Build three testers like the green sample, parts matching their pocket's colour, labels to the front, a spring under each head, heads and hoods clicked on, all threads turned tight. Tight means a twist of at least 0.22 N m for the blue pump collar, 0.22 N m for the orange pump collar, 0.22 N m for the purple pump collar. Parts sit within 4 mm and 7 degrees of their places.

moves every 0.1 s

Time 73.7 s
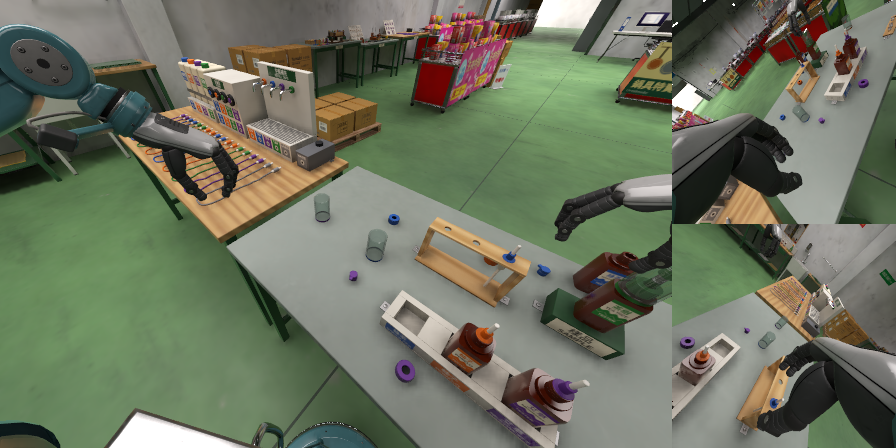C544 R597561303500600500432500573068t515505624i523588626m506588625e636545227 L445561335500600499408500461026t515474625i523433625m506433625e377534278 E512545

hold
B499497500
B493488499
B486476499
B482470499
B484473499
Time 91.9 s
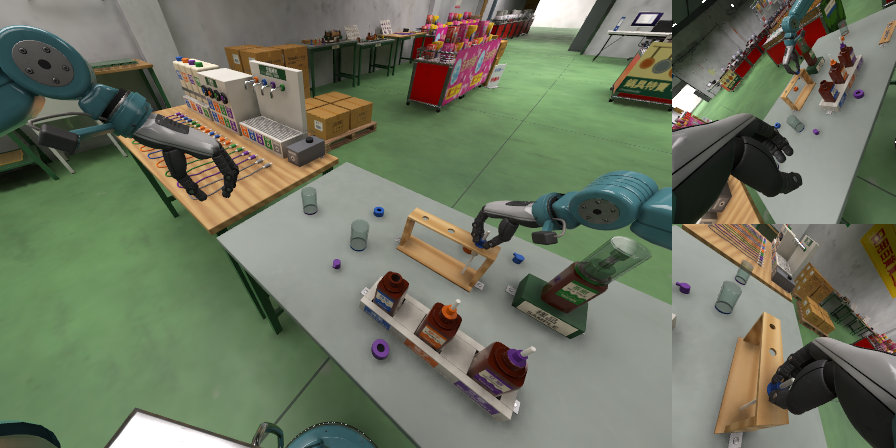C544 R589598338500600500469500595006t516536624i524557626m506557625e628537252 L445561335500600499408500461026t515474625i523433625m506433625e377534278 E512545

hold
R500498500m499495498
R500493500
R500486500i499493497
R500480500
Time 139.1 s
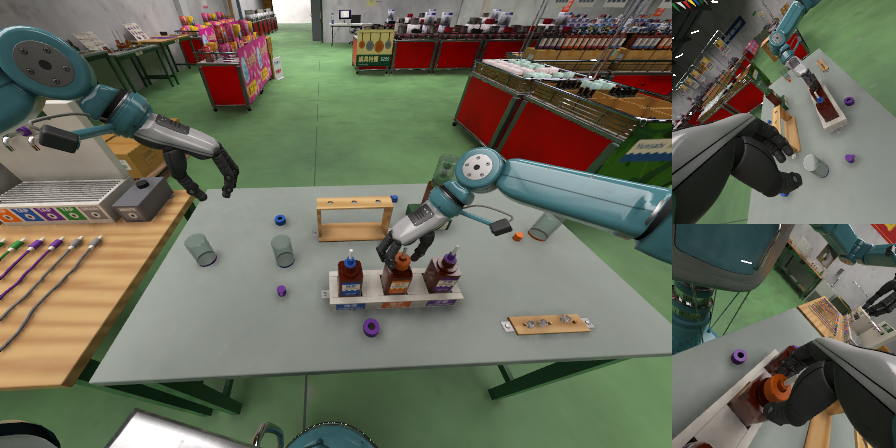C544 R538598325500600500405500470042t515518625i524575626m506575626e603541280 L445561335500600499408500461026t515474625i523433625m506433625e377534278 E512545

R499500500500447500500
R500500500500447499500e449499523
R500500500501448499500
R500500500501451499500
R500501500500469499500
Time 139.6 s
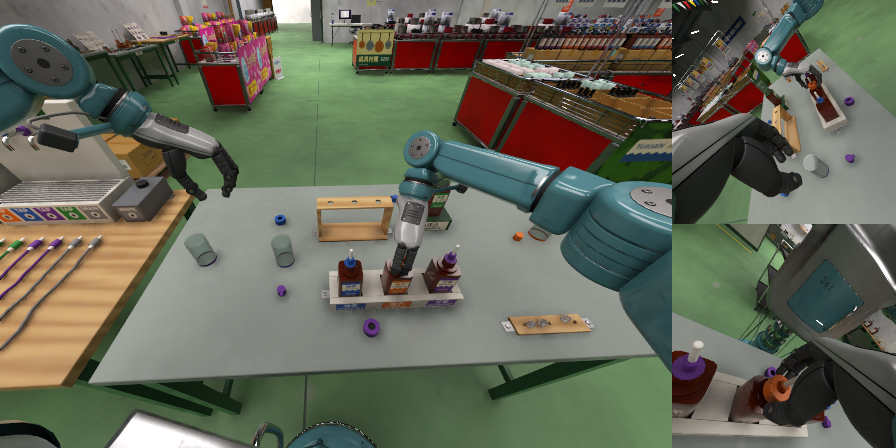C544 R538598324499600500470499405042t515518625i524575626m506575626e578542291 L445561335500600499408500461026t515474625i523433625m506433625e377534278 E512545

R501500501
R502500501501498498500
Rt500503500i500496500m500497500
Rt500506500i500494500m500494500
Ri500494500
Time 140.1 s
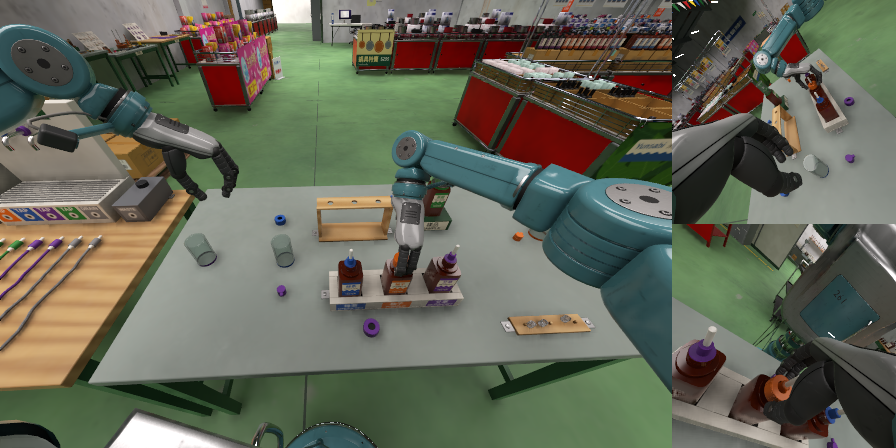C544 R538598325500600500480500402039t515520625i524573626m506574626e575542291 L445561335500600499408500461026t515474625i523433625m506433625e377534278 E512545

Rt500505500i500494500m500494500
Rt501500500i500494500m500497500
R500500500t501504499i500498499m500498499
Rt501511497i499496498m500496498
Rt501517496i499494498m500494498
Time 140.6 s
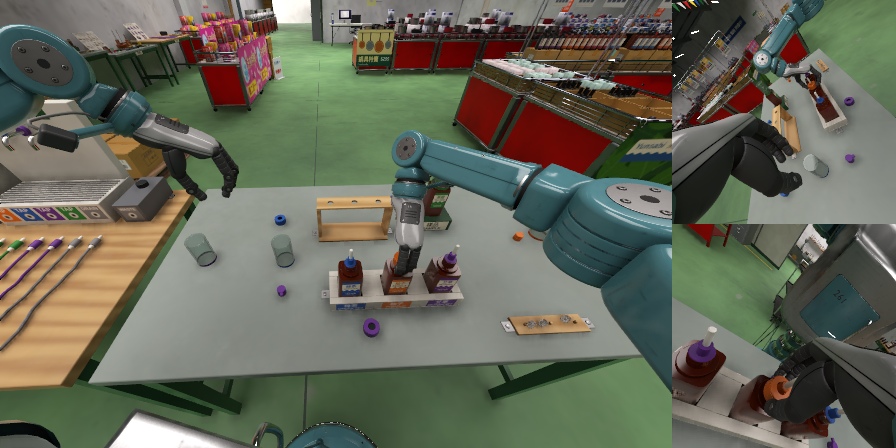C544 R538598325501600500480500402030t515523624i524568625m506568625e575542291 L445561335500600499408500461026t515474625i523433625m506433625e377534278 E512545

R500500500500504500500t501517496i499493498m500493497
R500500500500522500500i499492498e518498496
R500500500500541500500m500492497
R501500500501551501500
R501500500501553501500e551499480
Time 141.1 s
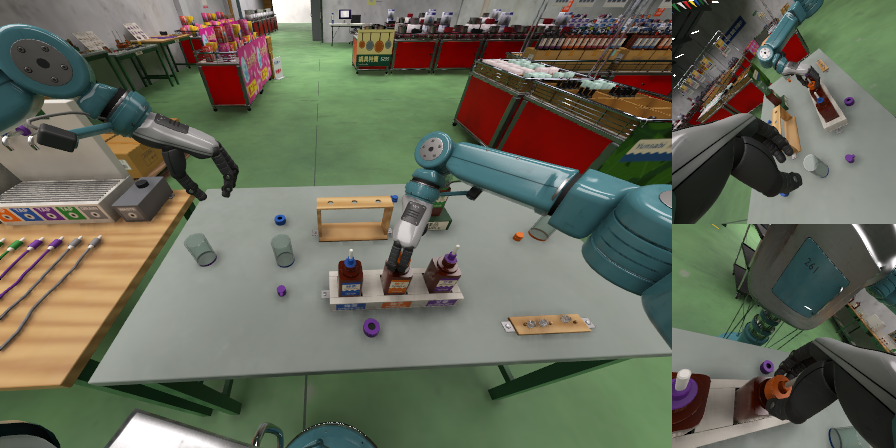C544 R538598325501600501435501424028t514525624i524568625m506568625e588542287 L445561335500600499408500461026t515474625i523433625m506433625e377534278 E512545

R500500500500553501500
R500500500500552501500e544492474
R500500500500548501500
R500500500500543501500
R500500500500536501500
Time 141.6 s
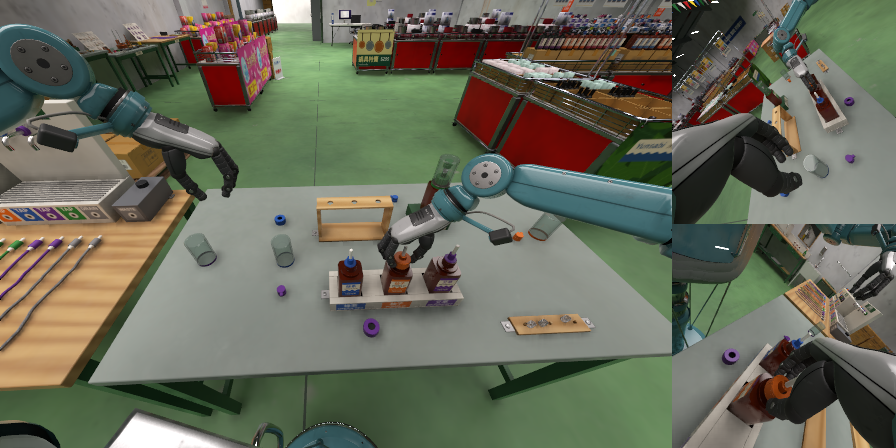C544 R538598325501600500400501497028t514525624i524567625m506568625e609538275 L445561335500600499408500461026t515474625i523433625m506433625e377534278 E512545

R500500500500531500500e512481488
R500500500500529500500
R500500500501528500500
R500500500500528500500
R500500499500528500500
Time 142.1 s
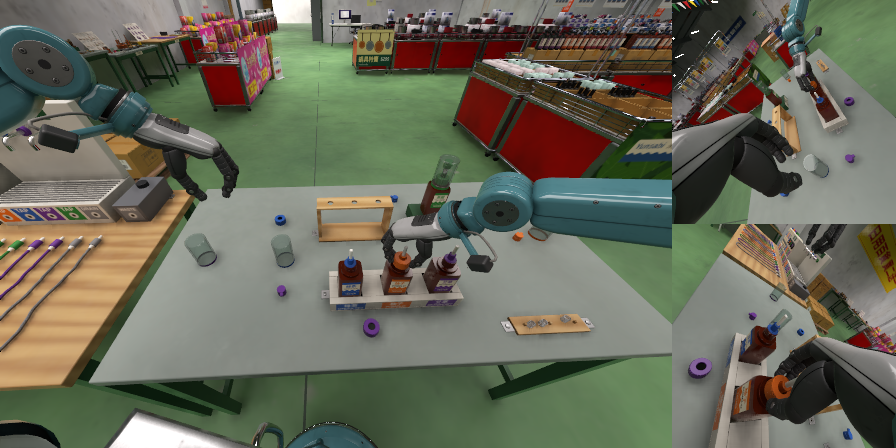C544 R538599325501600500417501556028t514525624i524567625m506568625e613527271 L445561335500600499408500461026t515474625i523433625m506433625e377534278 E512545

R500500499500528500500
R500500500500528501500e496495502
R500500501500529501500
R500500501500529500500t503515496
R500500501500529500500
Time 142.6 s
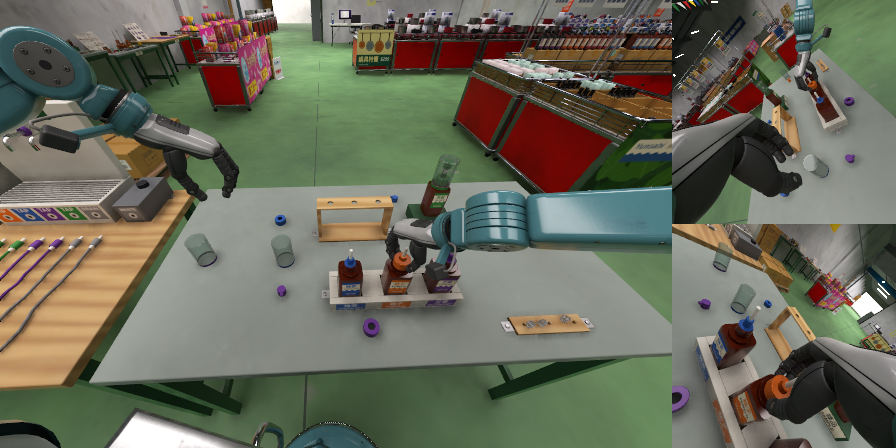C544 R538599325500600500452500588028t514525624i524567625m506568625e611525273 L445561335500600499408500461026t515474625i523433625m506433625e377534278 E512545

R500500501501530500500e489504511
R500500500501537500500
R500500500500545500500e470502522
R500500500500550500500
R500500500500549500500e460504523
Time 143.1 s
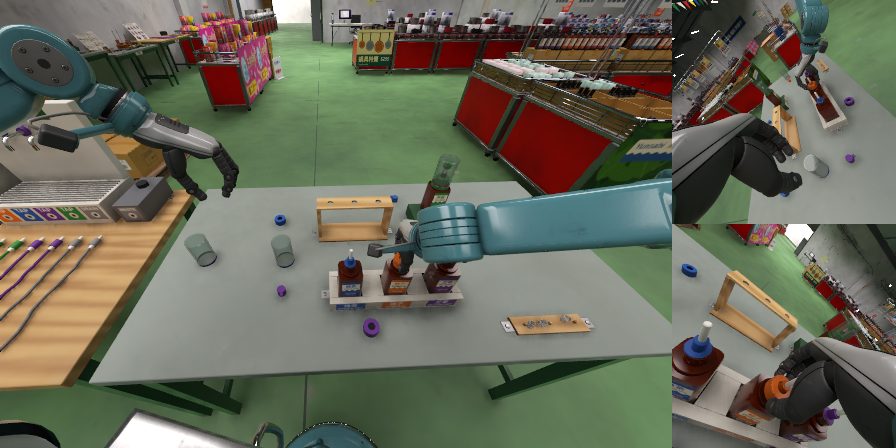C544 R538599325500600500519500598028t515525624i524567625m506568625e598528282 L445561335500600499408500461026t515474625i523433625m506433625e377534278 E512545

R500500500500531500500
R500500500500512499500
R501500500
hold
hold
hold
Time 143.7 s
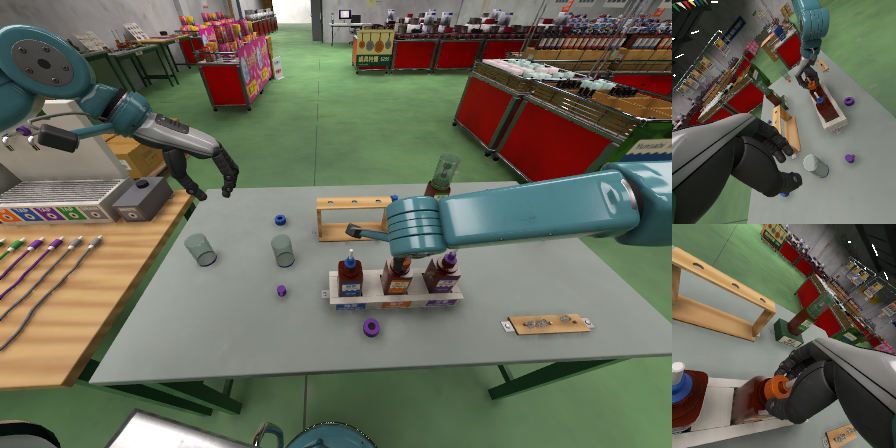C544 R538599325501600500554500584028t515525624i524567625m506568625e592528285 L445561335500600499408500461026t515474625i523433625m506433625e377534278 E512545

R500500500501499500500t502508498i499496499m500496499
Rt499500500i500499500m500499500
R500500500500498500500t500499500i500501500m500501500
R500500500500494500500t500499500i500502500m500502500
R500500500500477500500t500499500i500503500m500503500
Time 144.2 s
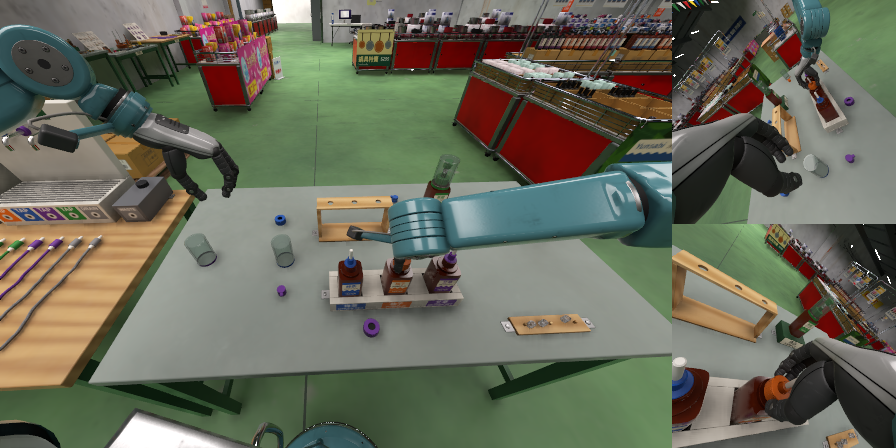C544 R538599325501600500550499587032t515523624i524569625m506570625e593528285 L445561335500600499408500461026t515474625i523433625m506433625e377534278 E512545

R500500500499459500500t500498500i500503500m500503500e533494481
R501500500500452500500t500496500i500504500m500503500
R501500500500454500500t500497500
R500500500500461500500m500502500e524495481
R500499500500468501500i500501500
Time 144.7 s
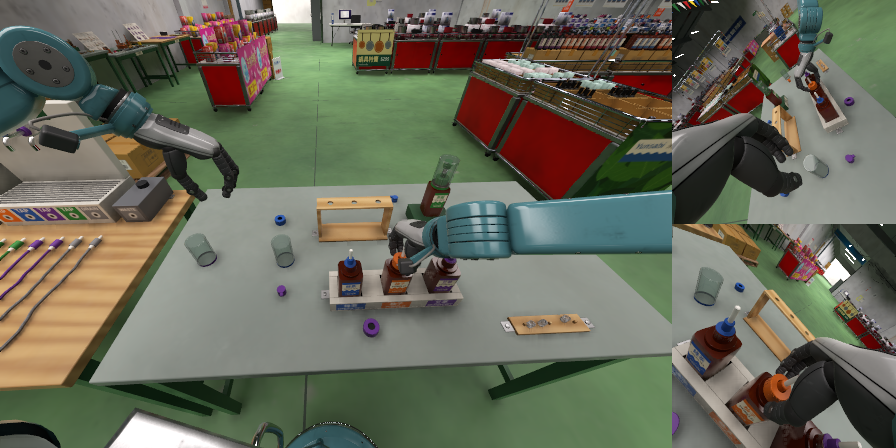C544 R538599325501600500475500597040t515519624i524574625m506574625e608526275 L445561335500600499408500461026t515474625i523433625m506433625e377534278 E512545

R500500500499472501500
R500501500499472500500
R500500500500472500500
R501500500500472500500i499501500
R501499501500472500500
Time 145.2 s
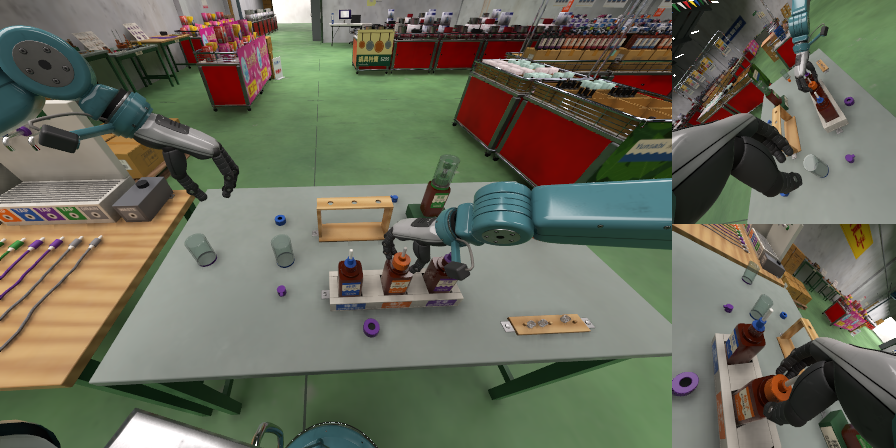C544 R538599325501600500434501575040t515519624i524574625m506575625e611523271 L445561335500600499408500461026t515474625i523433625m506433625e377534278 E512545

R500500501500472500500
R499500500500472500500
R500500499500472500500
R500500499500472500500
R500501500500470500500e492518509
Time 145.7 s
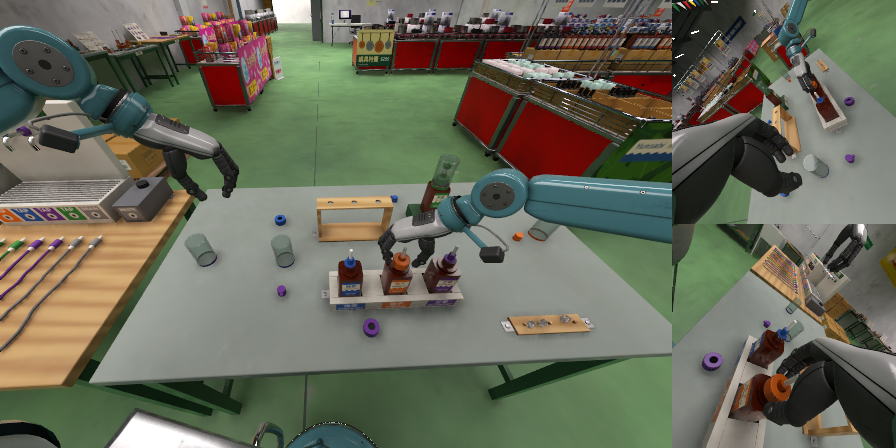C544 R538599325501600500404501528041t515519624i523575625m506575625e612533273 L445561335500600499408500461026t515474625i523433625m506433625e377534278 E512545

R499501500500465500500
R499500500500460500500
R500500500500454500500
R500500500500450500500e460508526
R500501500500448499500
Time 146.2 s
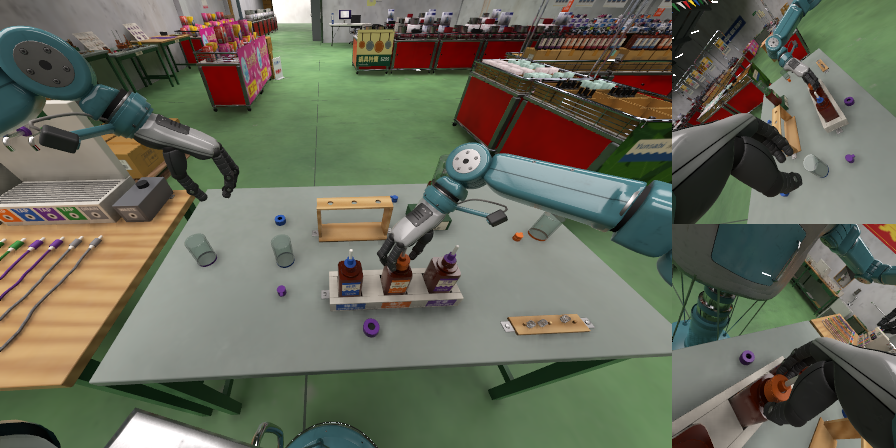C544 R538599325500600500408500461041t515519624i523575625m506575625e598541283 L445561335500600499408500461026t515474625i523433625m506433625e377534278 E512545

R500501500501447499500
R500500500500447499500e449499518
R500500500500451499500
R501499500501469498500
R501500500
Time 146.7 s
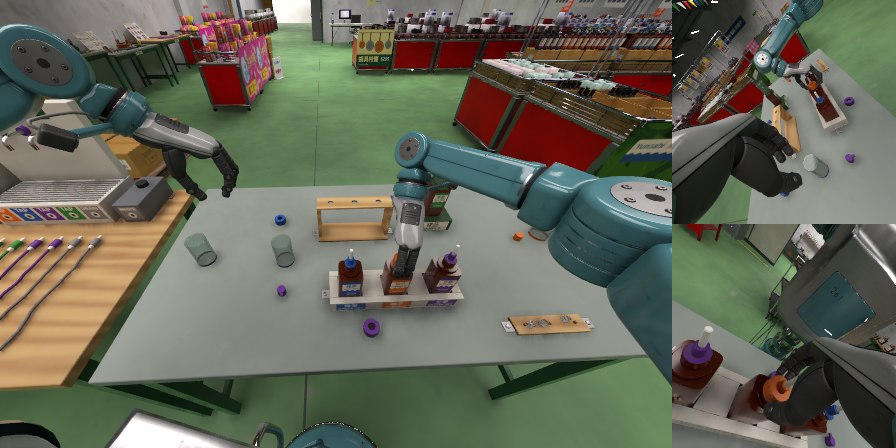C544 R538599324499600500478499402041t515519624i523575625m506575625e576541291 L445561335500600499408500461026t515474625i523433625m506433625e377534278 E512545

hold
Rt500503500i500497500m500497500
R500500501500500500500t500505500i500495500m500495500
Rm500495500
Rt500504500i500495500m500495500
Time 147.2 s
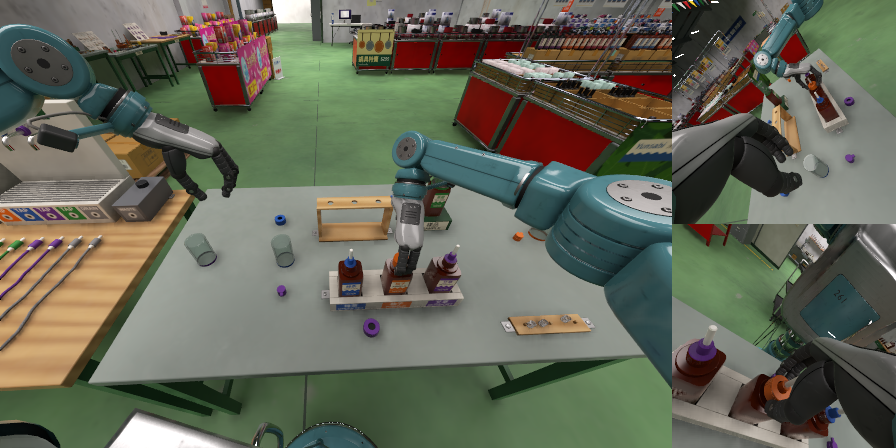C544 R538598325500600500479500402033t515523624i523571625m506570625e575541291 L445561335500600499408500461026t515474625i523433625m506433625e377534278 E512545

Rt500499500i500495500m500495500
Ri501500500m500499500
Rt501506499i500498499m500498499
Rt501514497i500497499m500496498
R500501500500504500500t502517496i499493498m500494497
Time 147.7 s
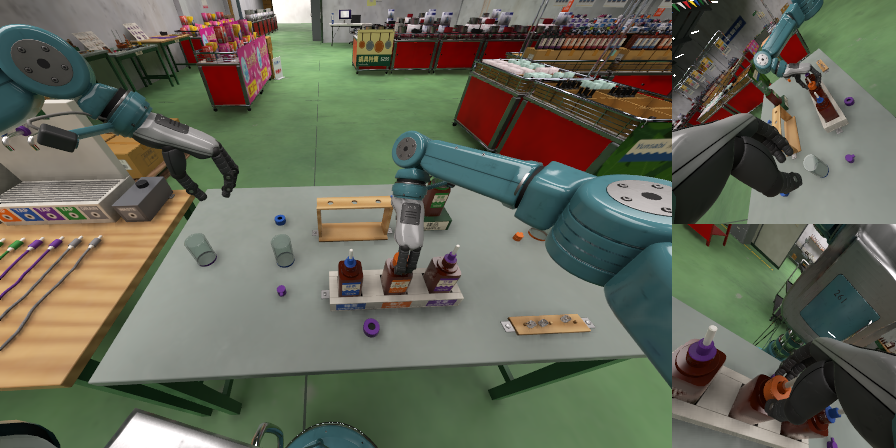C544 R538598325500600500479500402031t515523624i524569625m506568625e575541291 L445561335500600499408500461026t515474625i523433625m506433625e377534278 E512545

R500501500500522500500t501515497m500493498e518499496
R500500500500541500500i499492498m500492498
R501500500500551500500
R501501500500553500500e551498478
R501501500500553500500
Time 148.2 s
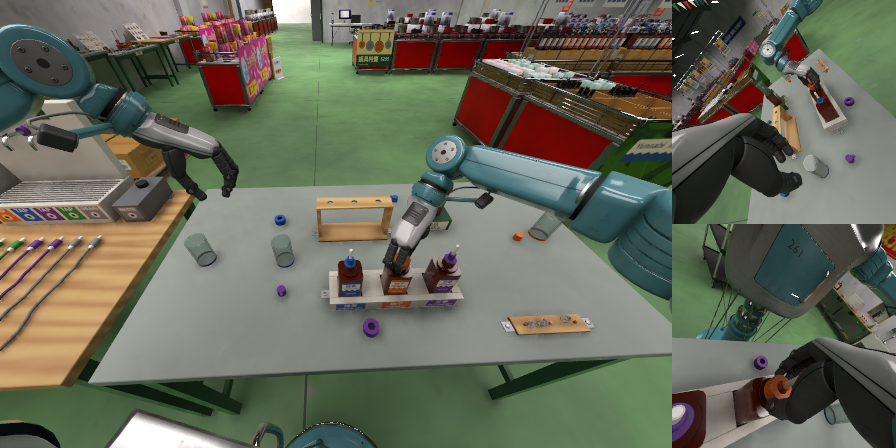C544 R538599325501600500421501439029t514525624i524568625m507568625e593541285 L445561335500600499408500461026t515474625i523433625m506433625e377534278 E512545

R501501500500552500500e544491474
R501501500501548501500
R500501500501543501500
R500501500500537501500e518482484
R500501500500531501500
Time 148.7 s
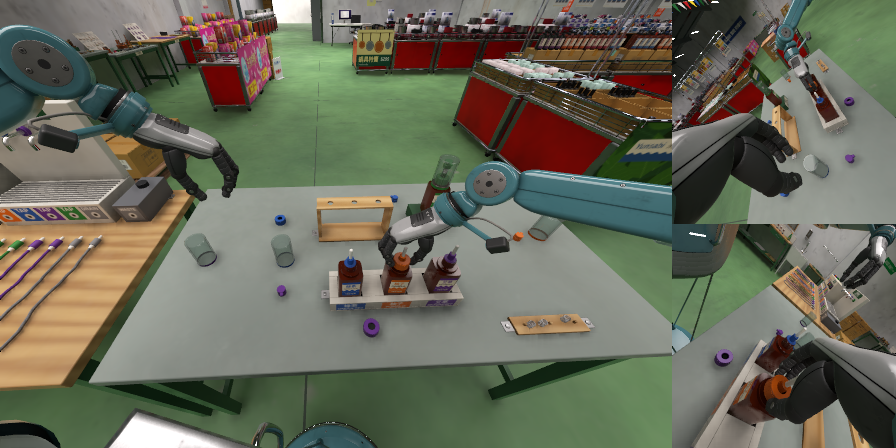C544 R538599325501600500402501518029t514525624i524568625m507568625e610534274 L445561335500600499408500461026t515474625i523433625m506433625e377534278 E512545

R501501500500528500500
R501501500500528500500
R500501500500528500500t503515496
R500501499500528500500
R500501500500528500500e497490500 Le500499500
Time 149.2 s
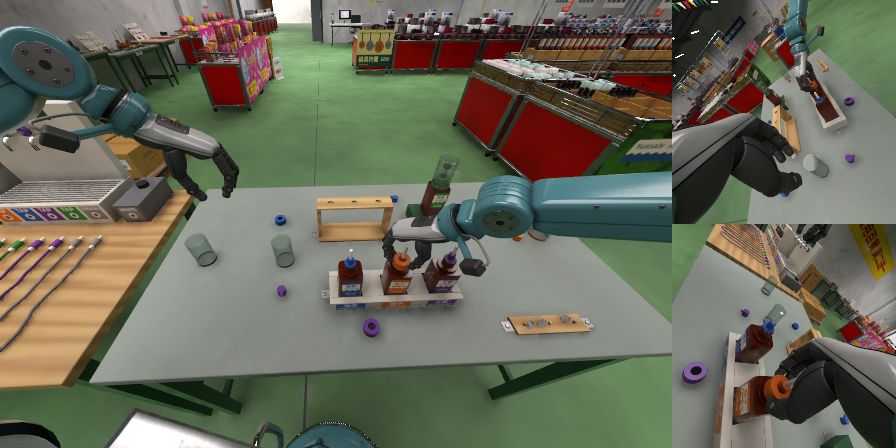C544 R538599325501600500420501560029t515525624i524568625m507568625e610521272 L445561335500600499408500461026t515474625i523433625m506433625e377534278 E512545

R500501500500528500500
R501501501500529501500
R500501501500529500500
R500500501500529500500
R500500501500530500500e488504511
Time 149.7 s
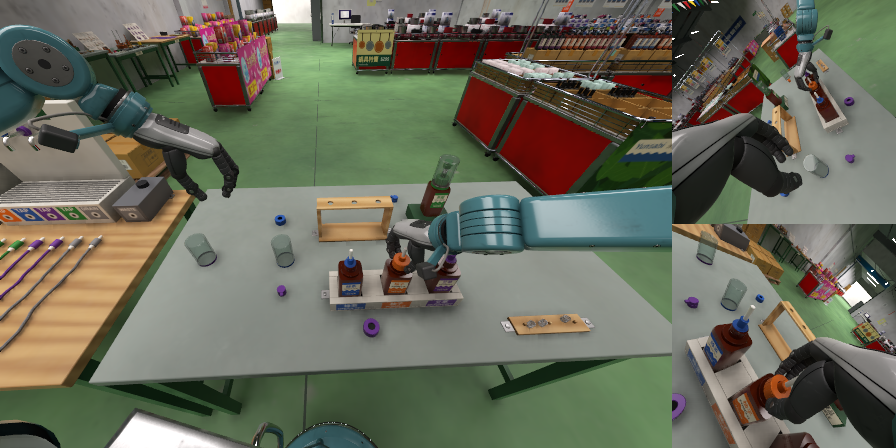C544 R538599325501600500466500594029t515525624i524568625m507568625e609524274 L445561335500600499408500461026t515474625i523433625m506433625e377534278 E512545

R500501501500538500500
R500501500500546500500e471504522
R500501500501550500500
R500501501501549500500e463504522
R500500500500531500500
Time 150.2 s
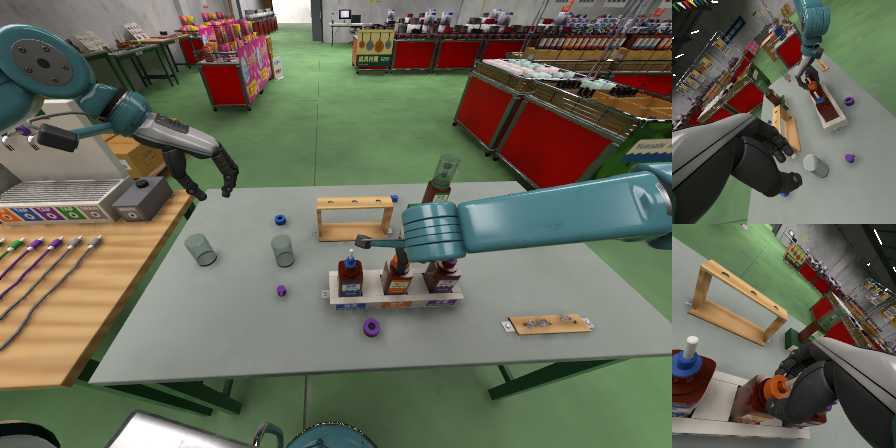C544 R538599325500600500545500589029t515525624i524568625m507568625e594526284 L445561335500600499408500461026t515474625i523433625m506433625e377533278 E512545

R500500500500512499500
hold
R500500500500500500500
Rt501511498i499495499m499494498
R500500500500499500500t500504499i500498499m500498499
Rt500499500i500501500m500501500
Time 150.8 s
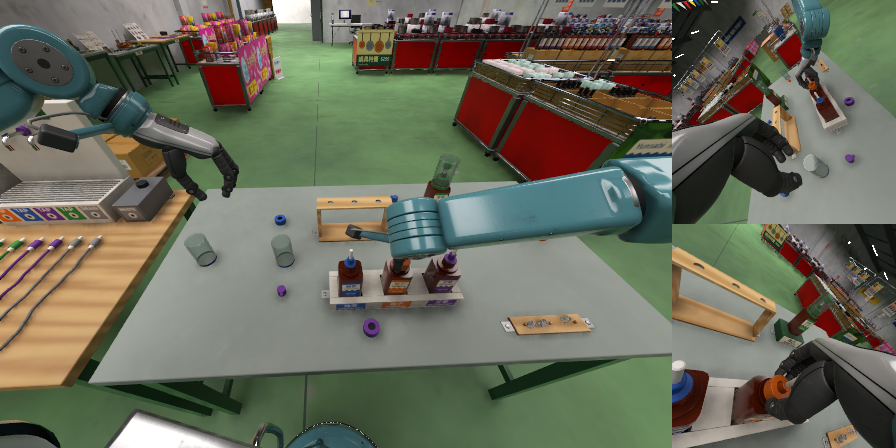C544 R538599325500600500554500584030t515524624i524569625m506568626e591527285 L445561335500600499408500461026t515474625i523433625m506433625e377533278 E512545

R500501501500498500500t500499500i500501500
R500500501500494500500t500498500i500502500m500502500
R501500500500477500500t500498500i500503500m500503500
R501500500500459500500t500496500i500504500m500504500
R501500499500452500500t500497500i500502500e536495477
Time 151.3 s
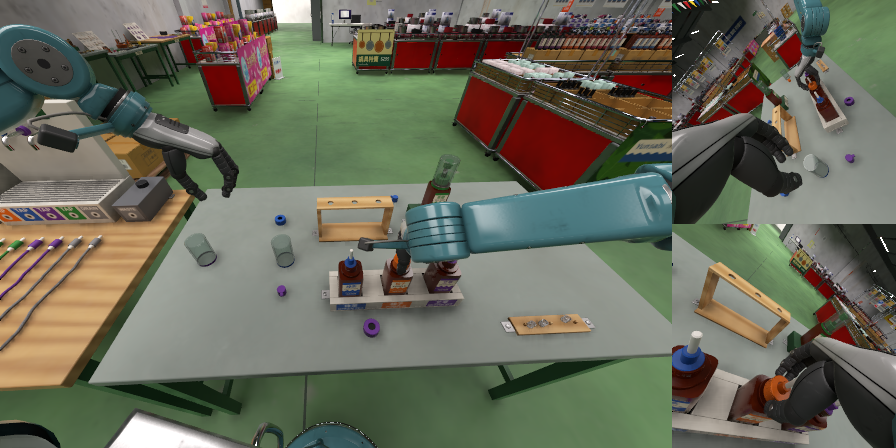C544 R538599325501600500523500597037t515521624i524572625m506572626e599526281 L445561335500600499408500461026t515474625i523433625m506433625e377533278 E512545

R500500499500454500500t500499500i500501500m500503500
R499500500500461500500i500501500
R500500500500468501500t500499500e515494486
R501500500499471501500t500499500
R500500500499472500500
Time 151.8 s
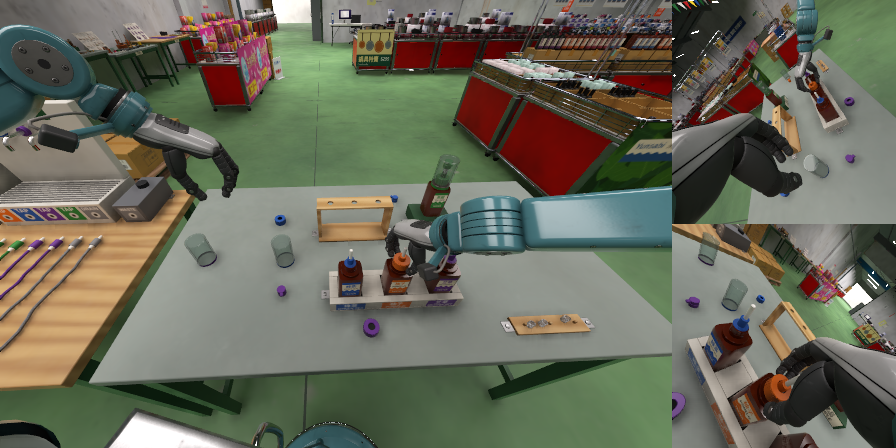C544 R538599325501600500460500592041t515519624i524574625m506575626e610523273 L445561335500600499408500461026t515474625i523433625m506433625e377533278 E512545

R500500500500472500500
R500500500500472500500
R500500501500473500500
R500500501500473500500
R500500500500472500500
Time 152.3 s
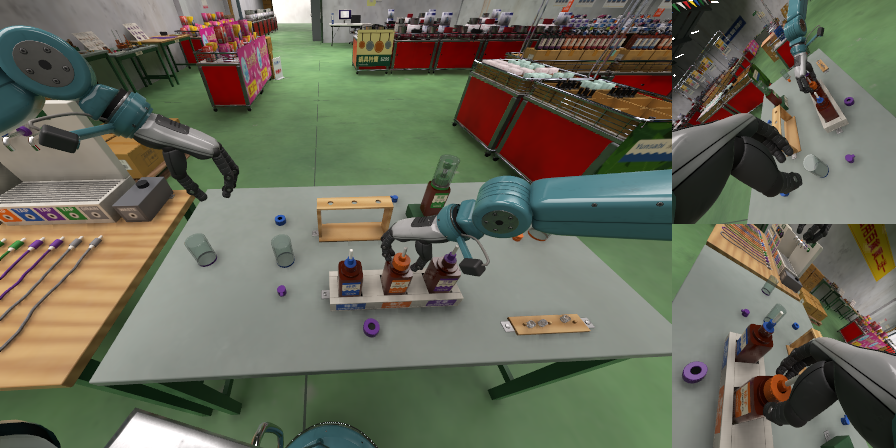C544 R538599325501600500417501556041t515519624i524574625m506575626e611523272 L445561335500600499408500461026t515474625i523433625m506433625e377534278 E512545

R500500499500471500500
R500500500500471500500
R500500500500470500500
R500500499500466500500e486519514
R500500500500460500500
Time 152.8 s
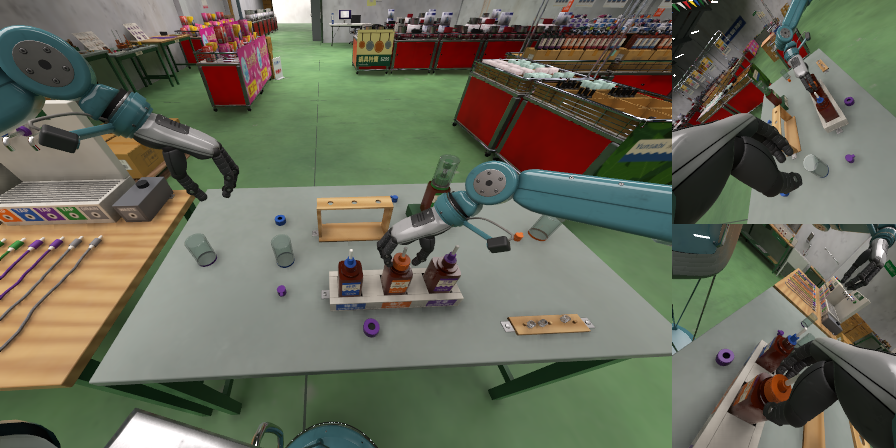C544 R538599325500600500400500510041t515519624i524574625m506575626e609536276 L445561335500600499408500461026t515474625i523433625m506433625e377534278 E512545

R499501500500454500500e469513522
R499501500500450500500
R500500500500448499500
R500500500500447499500e450501522
R500501500500447499500
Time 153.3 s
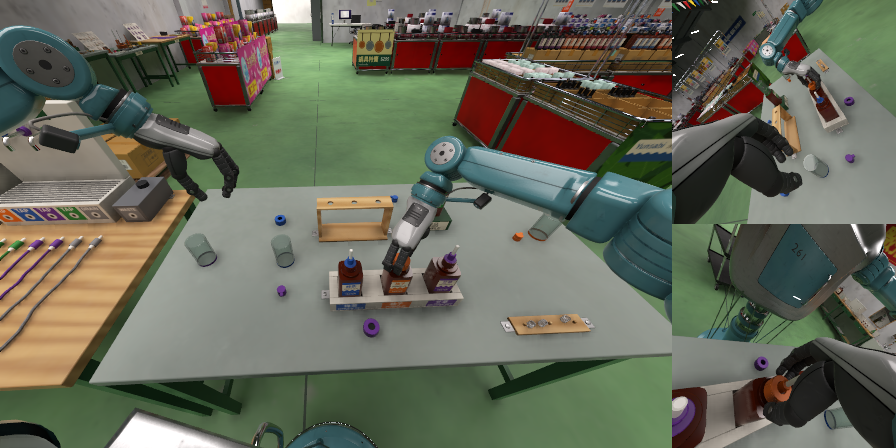C544 R538599325499600500437499422041t515519624i524574625m506575626e587541288 L445561335500600499408500461026t515474625i523433625m506433625e377534278 E512545

R500500500501451499500
R500500500500469499500
hold
hold
R501500500501500499500t500503500i499498500m500496499
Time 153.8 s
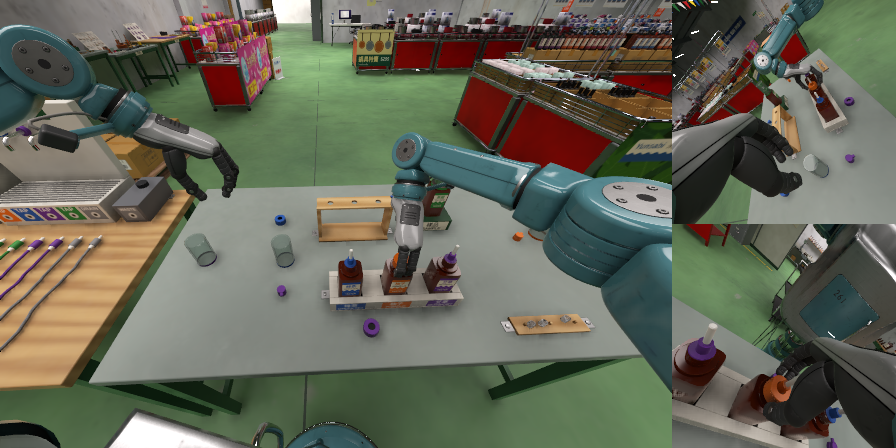C544 R538599325500600499479499402041t515519624i524574625m506575626e575542291 L445561335500600499408500461026t515474625i523433625m506433625e377533278 E512545

Rt500505500i499496500m500494499
Rm500495500
Rt500504500i500496500m500496500
Rt500499500i500496500m500499500
Rm500501500
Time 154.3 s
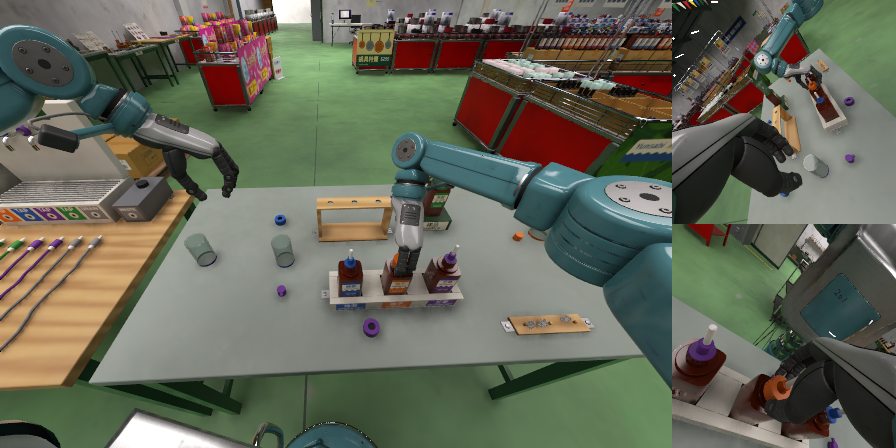C544 R538599325500600500479500402032t515522624i524569625m506569625e575541291 L445561335500600499408500461026t515474625i523433625m506433625e377534278 E512545

Ri500496500m500501500
Rt501509499m500496499
Rt501518496i499494498m500491497
Rt501512498i499497499m500494499
R500501500500503500500t501513497i499494498m499494498
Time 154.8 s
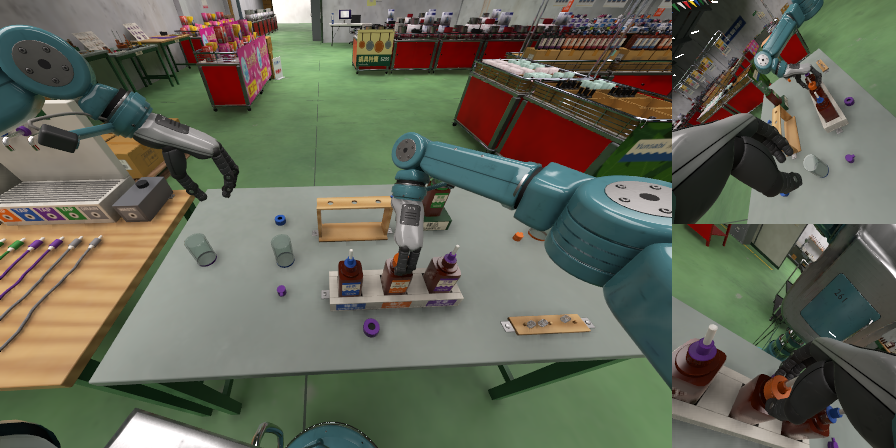C544 R538599325500600500479500402029t515524624i523568625m507569625e575541291 L445561335500600499408500461026t515474625i523433625m506433625e377534278 E512545

R500501500500521500500t501515496i499493498m499492497e517498496
R500501500500540500500t501516496i499492498
R501500501500550500500t502519495i499491498m500491497
R501500501500552500500t502521494i499490497m500489496e550497479
R501501500501552500500t503523493i499489497m500488496
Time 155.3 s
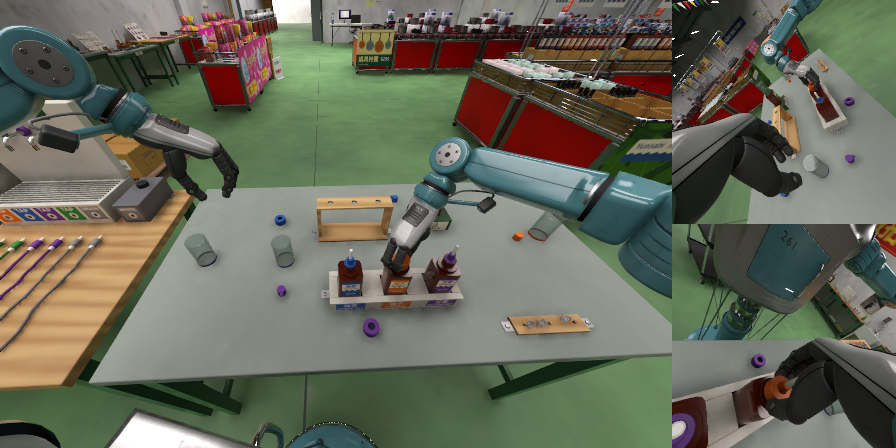C544 R538599325501600500417501445028t514525624i524567625m506568625e593541286 L445561335500600499408500461026t515474625i523433625m506433625e377534278 E512545

R500501500501551500500e544491475
R500500500500548501500
R501500500500543501500t503523493e528485479
R501500500500536501500
R500500500501531501500
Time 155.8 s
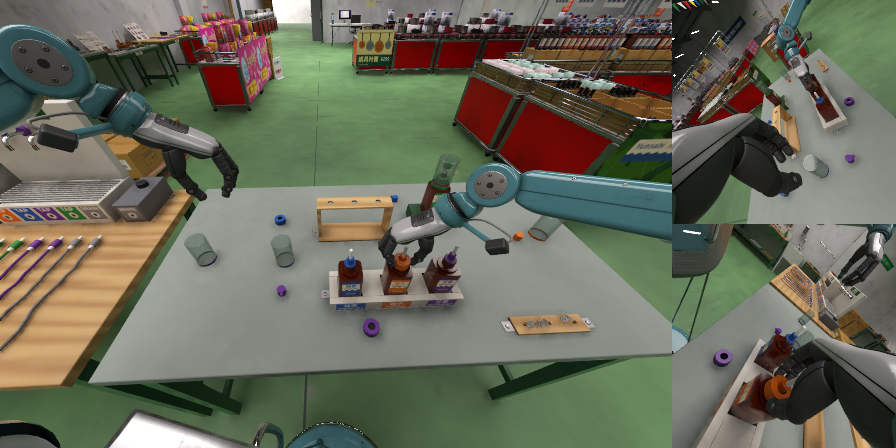C544 R538599325501600500402501520028t514525624i524567625m506568625e610534275 L445561335500600499408500461026t515474625i523433625m506433625e377534278 E512545

R500500500501528500500e505476492
R500500500500527500500t503520494i498491497m500490496
R500501500500527500500t503515496i498493498m500492497
R501501500500527500500e497480497
R500501499499527500500
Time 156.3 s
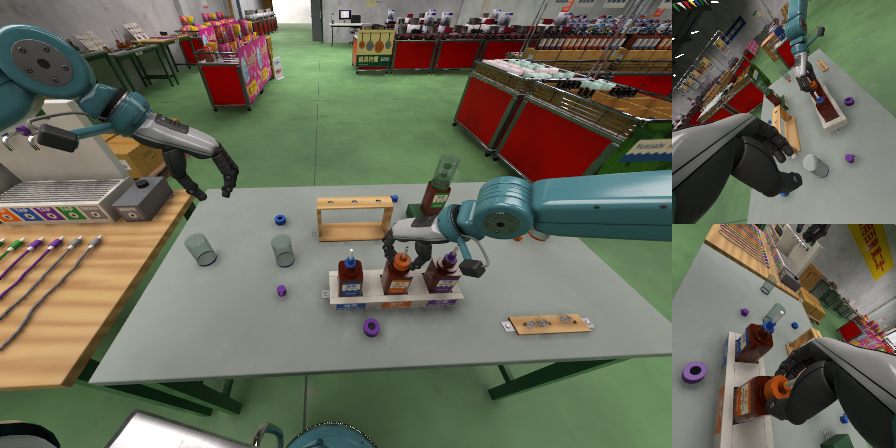C544 R538599325501600500424500565028t515525624i524567625m507568625e610521272 L445561335500600499408500461026t515474625i523433625m506433625e377533278 E512545

R500501500499528500500
R500500500500528500500t502518495i499491498m499491497
R500500500501528500500t502517496i499492498
R500500501501528501500t502520495i499490498m499490497
R500500501500529501500t502517496i498492498m500491497
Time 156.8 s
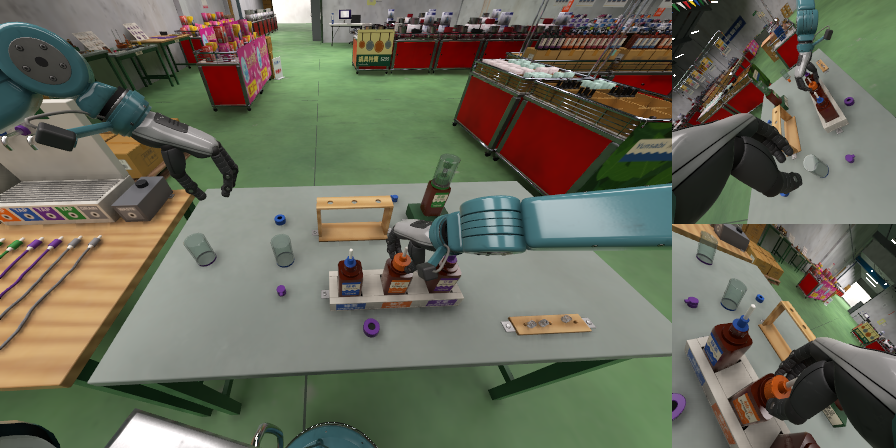C544 R538599324500600500466500594028t514525624i524567625m506568625e609522273 L445561335500600499408500461026t515474625i523433625m506433625e377533278 E512545

R500500501500533500500t503515496m500492497
R500500501500535500500t504518495i498491497m500491497e479501516
R501500501501524500500t506521494i498490497m500489496
Rt508523493i498489497m500488496
Rt510523493
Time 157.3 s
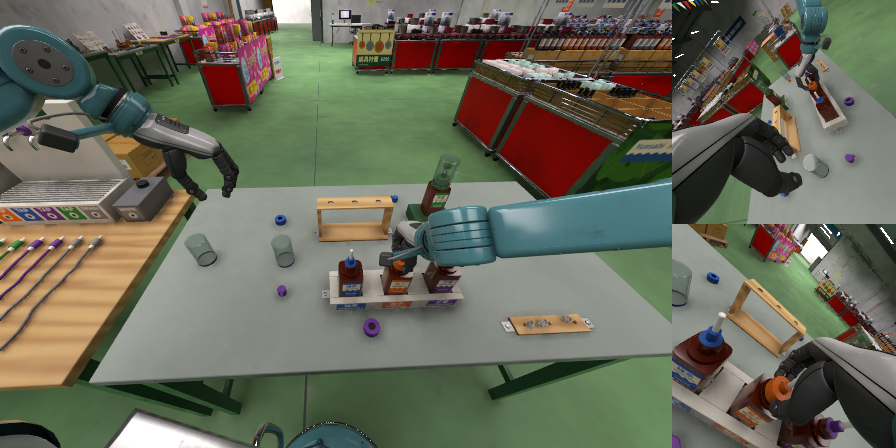C544 R538599325500600501504499600027t509525623i524566625m507568625e603524279 L445561335500600499408500461026t515474625i523433625m506433625e377534278 E512545

Rt511523493
R501500500499502499500
R501500500499510500500
R501500501500516500500t512523493m499487495
R501500500500512500500
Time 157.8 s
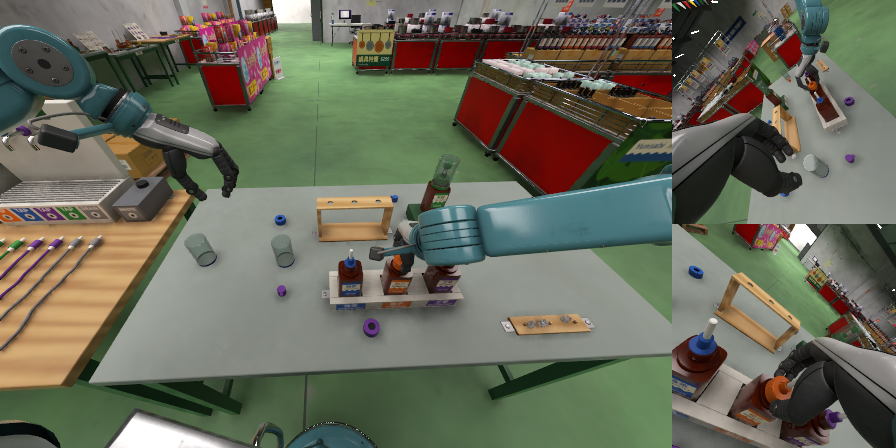C544 R538599325500600500517500599027t509526623i525566625m507569625e600525280 L445561335500600499408500461026t515474625i523433625m506433625e377533278 E512545

R502500500t514523493
R502500500500502500500
hold
Rt515524493
Rt512518496i498492498m499490497
Rt504506499i499497499m499496499
Rt499500500i500501500m500501500
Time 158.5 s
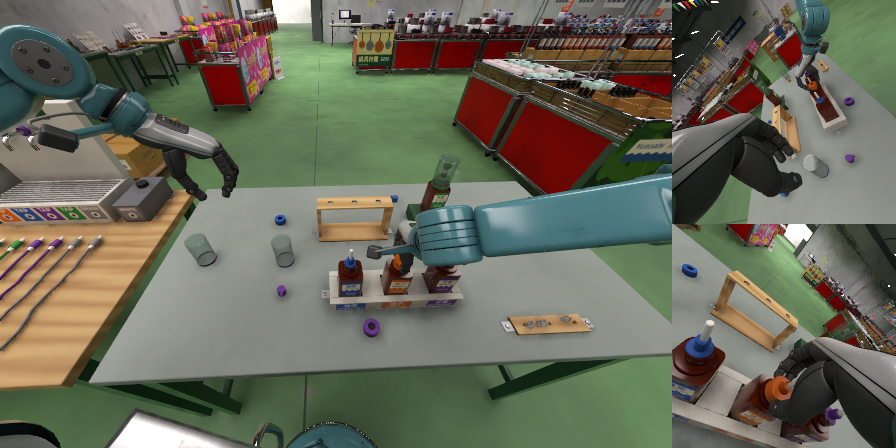C544 R538599325500600500519500598028t510524624i525566625m507569625e599525281 L445561335500600499408500461026t515474625i523433625m506433625e377534278 E512545

Rt500499500i500502500
Rt501499500i500502500m500502500
Rt501498500i500502500m500503500
Rt501495500i500505500m500506500
Rt503493500i499507500
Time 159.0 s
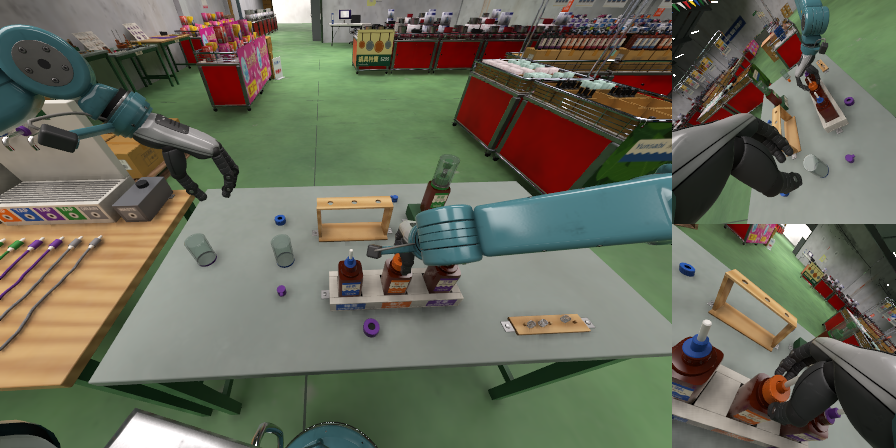C544 R538599325500600500520500598038t510520624i525572625m507574625e599525281 L445561335500600499408500461026t515474625i523433625m506433625e377533278 E512545

Rt504495500
Rt504498500
R500498500
R500488500m499500500
R500476500
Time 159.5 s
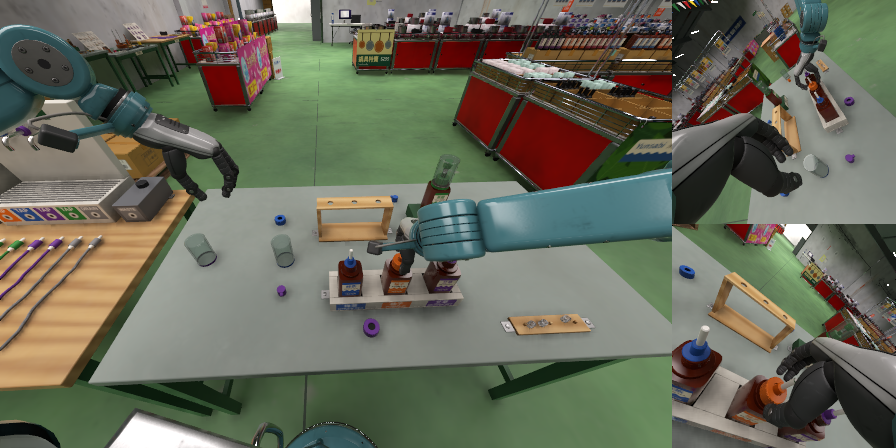C544 R538596325500600500520500598044t514517624i524576625m507576625e599524280 L445561335500600499408500461026t515474625i523433625m506433625e377533278 E512545

R500466500
R500460500500499500500t501498500i500502500m500502500e502475490
R499456501500492500500
R499455501499485500500
R498454503499482500500t500499501
